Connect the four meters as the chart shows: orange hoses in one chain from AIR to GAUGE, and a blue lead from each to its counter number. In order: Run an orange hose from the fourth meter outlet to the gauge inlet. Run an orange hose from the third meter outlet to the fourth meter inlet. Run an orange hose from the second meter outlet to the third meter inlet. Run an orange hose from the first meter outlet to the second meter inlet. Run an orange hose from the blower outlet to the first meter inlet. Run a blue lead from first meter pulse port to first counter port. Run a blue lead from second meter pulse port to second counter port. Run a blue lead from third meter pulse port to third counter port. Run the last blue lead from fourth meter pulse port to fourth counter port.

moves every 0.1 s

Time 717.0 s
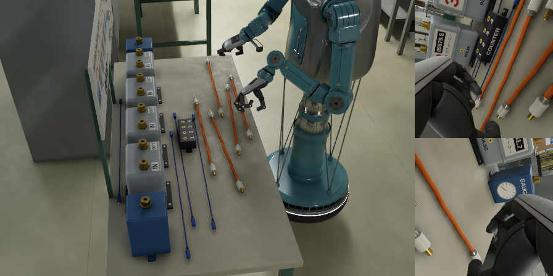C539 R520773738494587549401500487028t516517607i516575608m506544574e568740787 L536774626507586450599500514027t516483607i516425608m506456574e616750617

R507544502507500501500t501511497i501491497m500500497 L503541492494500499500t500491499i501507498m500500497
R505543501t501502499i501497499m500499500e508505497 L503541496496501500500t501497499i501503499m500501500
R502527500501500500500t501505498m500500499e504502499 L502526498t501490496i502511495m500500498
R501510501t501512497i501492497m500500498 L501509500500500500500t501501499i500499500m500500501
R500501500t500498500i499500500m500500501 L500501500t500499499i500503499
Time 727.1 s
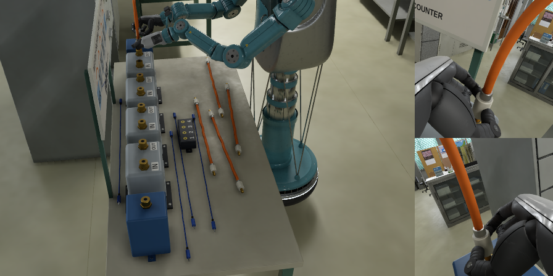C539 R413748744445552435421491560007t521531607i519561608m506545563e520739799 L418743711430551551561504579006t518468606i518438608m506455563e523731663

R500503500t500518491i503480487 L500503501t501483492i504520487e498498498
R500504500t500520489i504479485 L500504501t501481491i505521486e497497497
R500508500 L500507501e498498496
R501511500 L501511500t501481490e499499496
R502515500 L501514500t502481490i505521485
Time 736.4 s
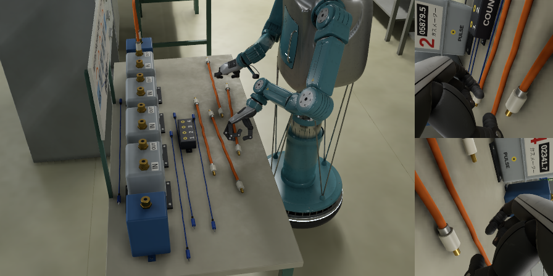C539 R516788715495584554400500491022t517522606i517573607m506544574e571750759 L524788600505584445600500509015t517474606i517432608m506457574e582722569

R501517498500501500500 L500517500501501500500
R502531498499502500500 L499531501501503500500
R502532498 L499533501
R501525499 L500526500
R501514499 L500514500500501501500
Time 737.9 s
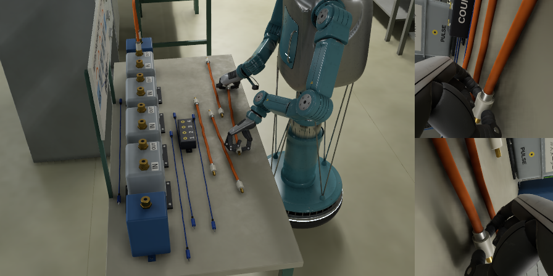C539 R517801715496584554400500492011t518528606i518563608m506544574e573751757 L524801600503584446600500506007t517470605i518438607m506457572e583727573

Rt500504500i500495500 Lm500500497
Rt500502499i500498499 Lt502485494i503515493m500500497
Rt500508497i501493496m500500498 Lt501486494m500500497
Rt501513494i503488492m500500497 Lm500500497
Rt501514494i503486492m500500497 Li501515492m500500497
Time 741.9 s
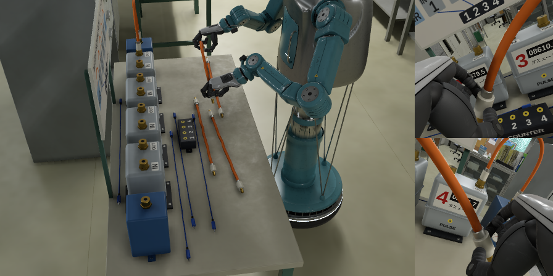C539 R486751713467590473407473523007t518531607i518561608m506545563e567745774 L495751625462590520587527542007t521469606i518438608m506455562e580716565

R468479493483506503500e484500487 L467479527516493507500t500486493i503514492e475514521
R467481490483506503500e483500484 L466481528516492507500t500484492i503516491
R467483488483507503500e484501479 L465483528516492506500
R467486486483507502500 L464485529516492506500t501483492i502518490
R466488484484507502500 L463488529515492506500
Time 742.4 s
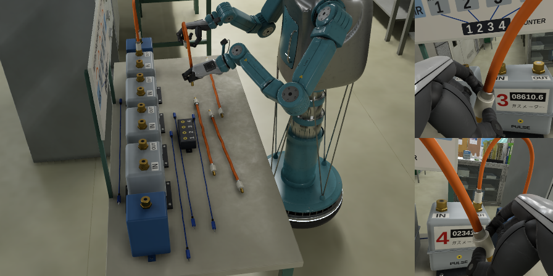C539 R468742706459577451411480541007t518531607i518561608m506545563e559746764 L476742641448577538576521561007t520469606i520439608m506455562e566724579

R465490482484507502500 L462490529515492505500
R465492480484507501500e481496474 L461492527516492504500e476509538
R465495479484507500500e477491482 L461495525516491504500e478506538
R465498478484508500500e474488487 L461498523516491504500e480505538
R465501478484508500500e474486488 L461500521516491504500e482503538
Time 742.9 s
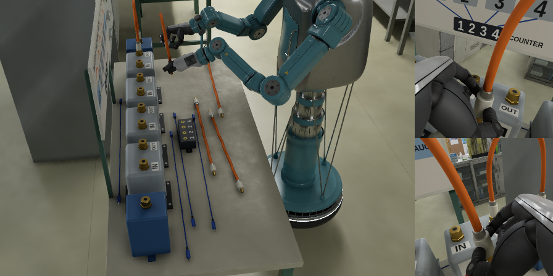C539 R451738696452562437417493556007t518531607i518561608m506545563e547743752 L457738653438561548566508575007t520469606i519439608m506455562e554729599

R471502482487506499500e479488489 L468502515513493503500
R485501491493503500500e489493494 L483501507
R497500497
L501500500500499500500t500484492i503516491
L501501500t500488495i502513494
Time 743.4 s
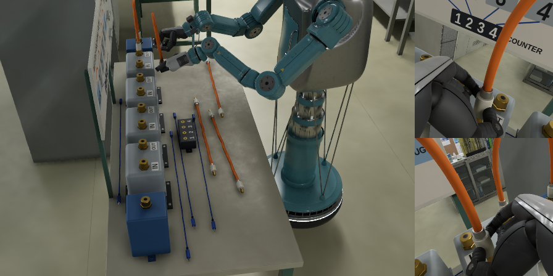C539 R443738690449554433420500560007t518531607i518561608m506545563e542739749 L448738657433554551561500580007t520469606i518439608m506455562e550729607

Lt499492497i502509496
hold
hold
hold
hold
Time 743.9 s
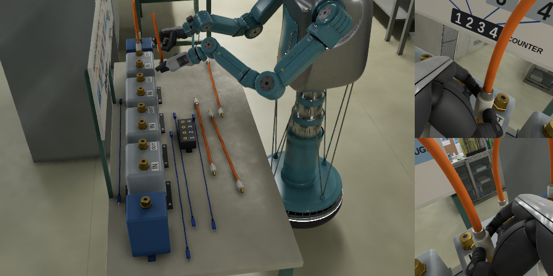C539 R443738690449554433420500560007t518531607i518561608m506545563e542739749 L448738657433554551560500580007t520469607i518438608m506455562e550729607

hold
Lt500491496i502510495
R496500499 L495499500499500501500i502511494
R479499493500500502500e482487501 L477499502496500502500t500490495
R463499488499500505500e470476499 L461499504493500504500
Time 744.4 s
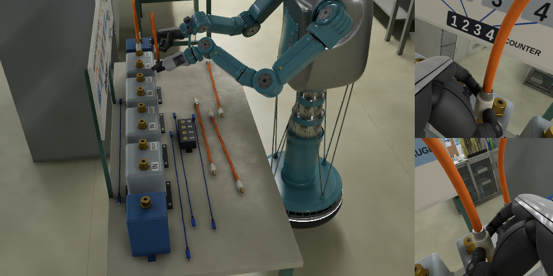C539 R438738688448553433420498560007t518531607i518561608m506545563e539737749 L442738658432555549560504580007t519469606i518439608m506455562e548727609

R458501488499500506500t500516491e472475491 L456500504492500504500t500489495i502512493
R463503489499500505500e479480483 L461502503493500504500t500487494i502514492
R472505491 L471505502t500485493i502515491
R480508493 L479508502498500501500t500483492i503517490
R489508496 L488508501t501482491i504518489
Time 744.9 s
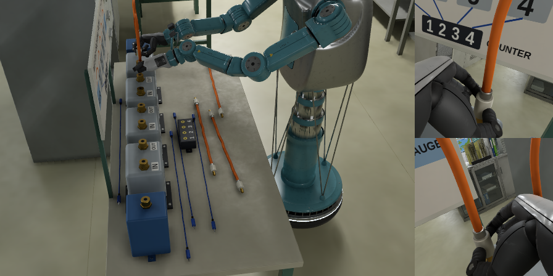C539 R422741683445549432420495560007t518531606i518561608m506545563e529727742 L425741659430555544560513579007t519469606i519439608m506455562e538718622

R497507499 L496507501
R501507500 L500506500
R501507500 L501506500t500487494i502514492
R500505500 L500505500t499491496i502510495m500500499
Lt499492497i502509496
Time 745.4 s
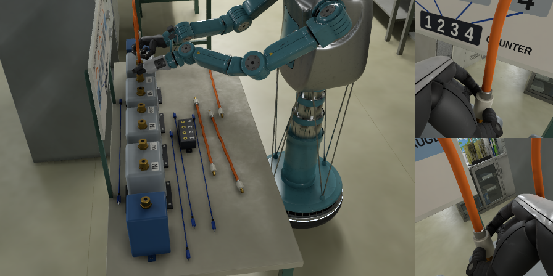C539 R422743683445549432421495560007t518531606i518561608m506545563e529727740 L425743659429555544560514579007t520469606i518439608m506455562e538718624

Lt499490496i502511494m501500500
Lt499489495i502513493m500500501
Rt500518490i504479486 Lt499484493i503516491
R500504500t501520489i505478485 L499504500t500481490i504520488
R500506500 L499505500t501478488i505522486
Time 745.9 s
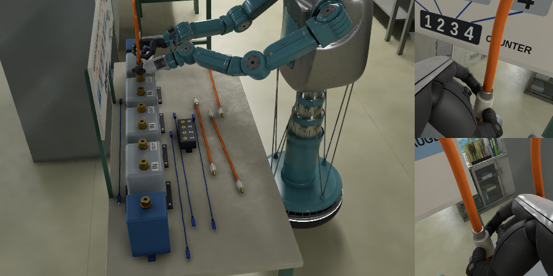C539 R422743683445549432421494560007t518531606i519561608m506545563e529727740 L425743659429555544560514579007t520469606i519439608m506455562e538718624

R500509501 L499508499
R500512501 L500511498
R501514501 L501514498
R501515501 L502513498
R502517502 L502515498
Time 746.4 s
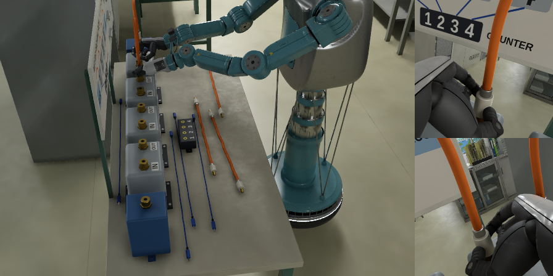C539 R422745683445548432420494560007t519531606i518561608m506545563e529728739 L425745659429555545560514579006t521468606i518439608m506455562e538718625

R502520502501501499500 L502518498
R502523503t501521488 L502521497
R503525503 L503522497
R503522503 L503521497
hold
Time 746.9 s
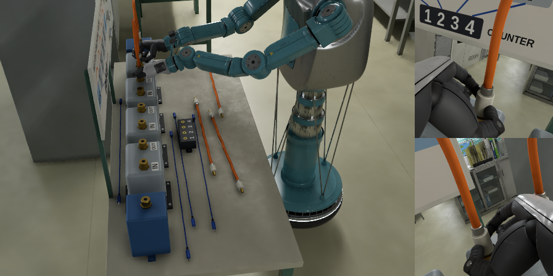C539 R422747683444547432420492560007t522532606i519562608m506545563e530728738 L425747659429554545561515578006t523467606i518438608m506455562e538719626

hold
R502519503 L502517497
R502516502 L502514498
R501512501 L501510499
R501508500 L501507500
R500504499 L500503501
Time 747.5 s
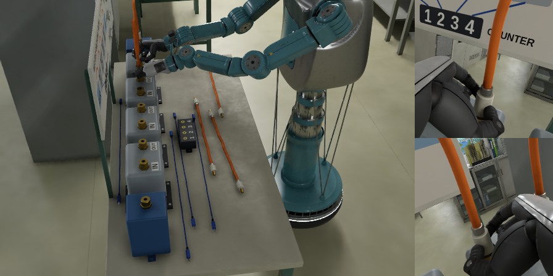C539 R422747683444548432421493561007t522532606i518562608m506545563e530728739 L425747659429555544560514579006t522467606i518438608m506455562e538719626

R499500498 L499500502
R499497498 L499497503
R499497498
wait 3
R499499498t500511495i502488494 L499499502t500489495i502512494
R499500498t501500500i500499500 L499500502t501500500i500501500
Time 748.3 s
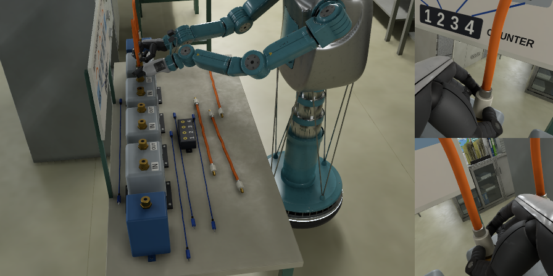C539 R421746683444549433421494561007t520532606i518562608m506545563e530728738 L424746659429556544560513579006t520468606i518439608m506455562e538718626

Rt500499500i500501500 Lt500501500i500499500
R500501499i500499500 L500500502i500501500
R505499502t500499500i500500499e501503509 L505498500t500501500i500501500
R512496507t500498500i500501500 L514496497t500502500i500500499e507509481
R522492513t499492500i500507499m500499503 L525492493t498508499i499494498m500501503
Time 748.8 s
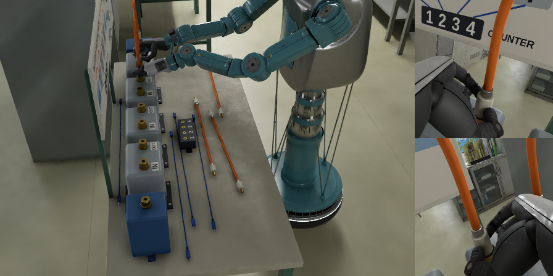C539 R423746684444549433421494561010t520530606i517565609m506545563e530729742 L426746658429556544560513579010t520469606i517434610m506455562e539720623

R531489517t498491500i499510498m500499507 L535489492t497510501i499491497m500501506
R533493513t497493500m500498507 L535492495i499491497
R530498507i499503499m500499507 L531498500t498503501i500496500m500500506
R528501504i500499500m500500505 L529501502i500500501m500500506e515513486
R527500504 L527501503i500502501m500501505e513510488
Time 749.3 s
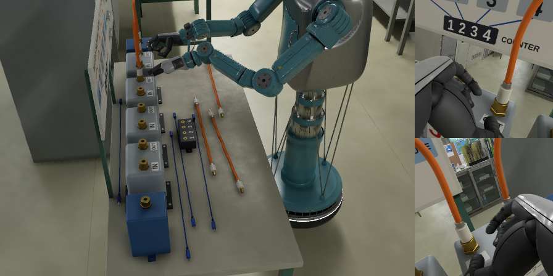C539 R439743690444549433421494561022t517521606i516574607m506543572e541738752 L444743657430555544560514579023t517479607i517426607m506456571e549729611

R517500503m500501502 L517500502
R506500501
L500501500m500500501
hold
hold
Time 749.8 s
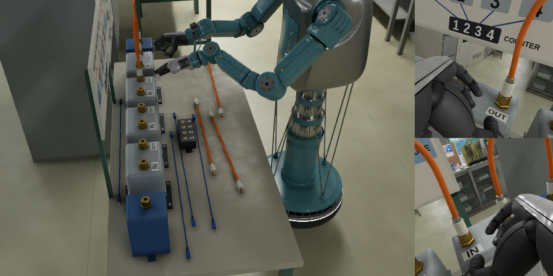C539 R444743691445549433421494561022t517521606i517573607m506544574e544740754 L448743658429556544560514579021t517478607i516427608m506457574e551731609

hold
R505504510506498498500 L507504501494503504500
R511507520511496496500e500494528 L515508501488505508500
R515507525513495496500 L519510502485506510500
R515507526514495496500 L519509502484505509500
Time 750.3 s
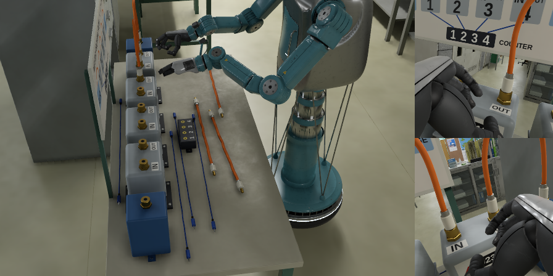C539 R448745698449559437418490556022t517521606i517573607m506544574e544738763 L453745658427555540562530572021t517478607i516427608m506457574e555733606

R515508525515494495500 L519510502483504509500
R514508525515494495500 L519510502483504509500
R515508527515495495500 L520510502483503508500e509504491
R515509527515495495500 L520510503483503507500
R516509527515494495500 L520510502482502506500
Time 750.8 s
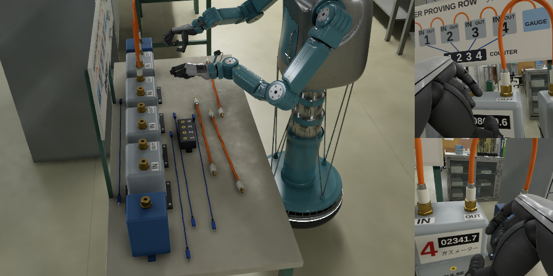C539 R455749711459576450413483546022t517521606i517573607m506544574e546734777 L462750659422555529560557556021t517478607i516427608m506457574e561736602

R516510528515494495500e504484527 L521511503482501505500
R517510529516494495500e504483526 L522511503482500504500
R517509529517494494500e504484524 L522511503481499502500
R517510529517494494500e505485522 L521511502481499500500
R517510530517494495500e506485521 L522511503481498499500
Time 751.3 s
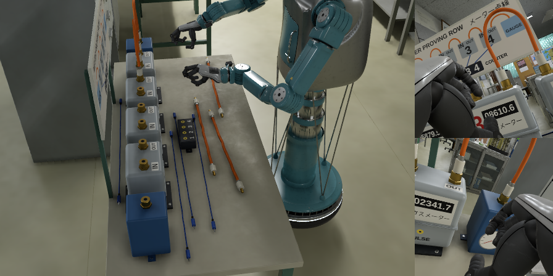C539 R465755728472592474406480529022t517521606i517573607m506544574e548726791 L475756660418557509557577530021t517478607i516427608m506457574e565738601

R518511529517494495500e506485520 L522511503481498497500
R518511529517495494500 L522510504482498495500
R517511528517495494500 L520510503483498492500
R516510528516494495500 L520510504483498491500
R516510527515494495500 L519510503484498490500
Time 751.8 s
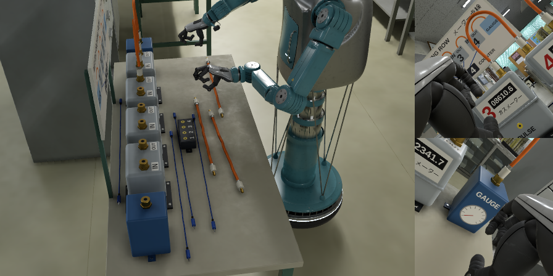C539 R475761745482598501402482513022t517521606i517573607m506544574e552718800 L486762660425565486564576506021t517478607i516427608m506457574e568740602

R515510526515495495500 L518509503485499488500e499500504
R515510524515495495500 L517509503486499487500
R515510524514495495500 L516508503486500487500
R514509524513496496500 L516508503486500486500
R513509522513496496500 L515508502487500485500
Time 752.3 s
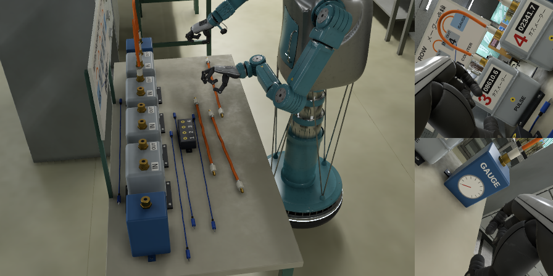C539 R483766759489596525401488500022t517521606i517573607m506544574e556713806 L496767661441574467580559489021t517478607i516427608m506457574e568741605

R513509521513496496500 L515508502488501485500
R513510521512496496500 L514509502489501485500
R513512520511496496500 L513510502489502484500e494499508
R511514519511496497500 L512512502490502483500e493498508
R510519517510496497500 L511517502492503483500
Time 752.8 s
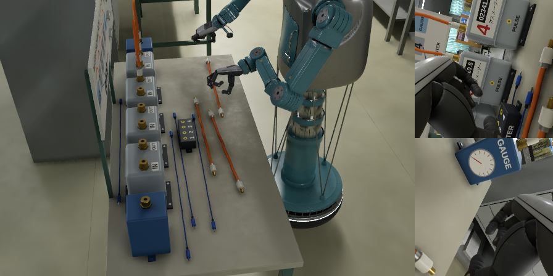C539 R489771770492590543401495491022t517521606i517573607m506544574e559710809 L503771662460579453592533478021t517478607i516427608m506457574e565741609

R509524515509497497500 L509523501493503482500
R507533511507498498500 L506533501496502482500
R505539506504499499500 L503538501498501483500
R502527503 L501526500500501489500
R501510501 L500509500
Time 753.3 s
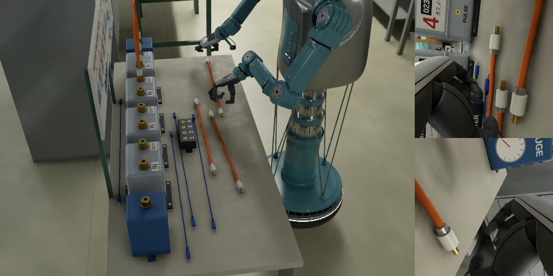C539 R493787776493584554401500487022t517521606i517573607m506544574e561715807 L508787662484584447596501472021t517478607i516427608m506457574e566742613

L500501500500500499500
hold
L500500500
R500503499 L500503499t500498500i500503500
R501517497500499500500e497507495 L501517499t500497499i501504499m500500499
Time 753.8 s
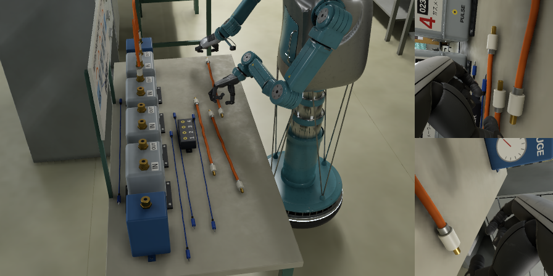C539 R493788776493584554401500487022t517521606i517573607m506544574e561716807 L508788662485584447596500472021t517478607i517428608m506457574e566742613

R502531496 L501531499t500498500i500502500m500499500e505503501
R501532496500499500500 L502533499501501500500t500496498i501504498m500500499e505503502
R502525497 L501525499t500501500i500499500m500500501
R501513499500499500500 L501514500t500501500
R500504500
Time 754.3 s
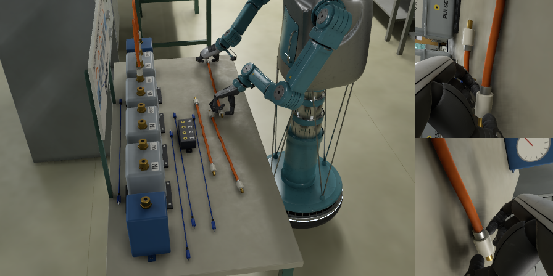C539 R493801775492584554401500485022t517521606i517573607m506544574e561722802 L508801662485584448596500472017t517476606i517430607m506456574e568744614

hold
Rt500503500i500497500 Lt500498500i500502500
Rt501505500i501495500 Lt500495500i500504500
Li500504500
Ri500495500 Lt501497500i501504500
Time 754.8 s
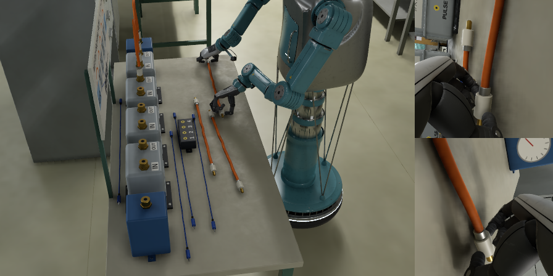C539 R493801775492584553401500485016t517525606i517568607m506544574e561722802 L508801662485584448596500472013t517473606i517433607m506456575e568744614

Rt500502500i500495500 Lt501498500i501504500
Lt501500500i500500501
Rt500502500i501495500 Lt500498498i501504498m500500498
Rt500503500i500495500 Lt500492496i501509495m500500497
Rt500503500 Lt500487494i502514493m500500497
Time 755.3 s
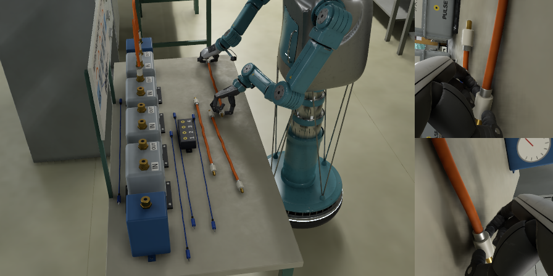C539 R493801775492584553401500485010t517528606i518562608m506544574e561722802 L508801662485584448596500472009t518471605i518437606m506456572e568744614

Rt500501499i500498499 Lt501488495i502511495m500500497
Rt501507497i502493496m500500498 Lt502485494i502512496m500500497
Rt501513494i502488493m500500497 Lm500500497
Rt501514494i502487492m500500497 Li502512496m500500497
Rt501515493i503484492m500500497 Lt501485493i502513495m500500497
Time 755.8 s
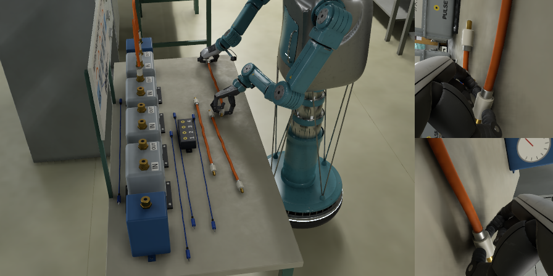C539 R493801775492584553401500485008t518530606i518562607m506544571e561722802 L508801662485584448596500472007t518469606i518438606m506456568e568744614

Rm500500497
Rt501511495i503487494m500500497 Lt501485492m500500497
Rt500506497i502491496m500500497
R500498500499500500500m500500497 L500498499501500501500
R500484499493500502500t500506497m500500497 L499484498506500505500t502483491i503515493m500499498
